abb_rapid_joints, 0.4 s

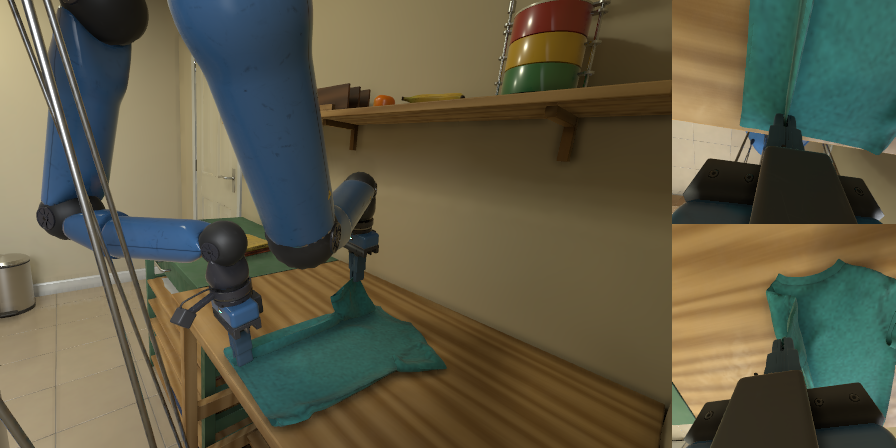R joints -32 27 77 -2 -95 34, 550 67 114, 15 6 -99, -4 -100 -7, 3. L joints -56 -23 118 -8 -90 56, 237 39 27, 17 0 -99, 0 -100 0, 4. Torso joints 739. Base. Camera 6 -446 397, 65 73 -21, 75 -65 8
T_ROB_R: MoveAbsJ [-31.6,26.7,76.9,-1.6,-94.6,33.8], vmax, fine, tool0;
T_ROB_R: g_MoveTo 2.8;
T_ROB_L: MoveAbsJ [-56.0,-22.9,118.1,-8.0,-89.6,55.9], vmax, fine, tool0;
T_ROB_L: g_MoveTo 3.6;
Set_torso [739.5];
Set_base [0.0,0.0,0.0];

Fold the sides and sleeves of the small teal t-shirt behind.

T_ROB_R: MoveAbsJ [-25.2,21.5,78.5,4.5,-89.5,31.8], vmax, fine, tool0;
T_ROB_R: g_MoveTo 5.0;
T_ROB_L: MoveAbsJ [-56.0,-22.9,118.1,-8.0,-89.7,55.9], vmax, fine, tool0;
T_ROB_L: g_MoveTo 5.8;
Set_base [-0.1,0.0,0.0];
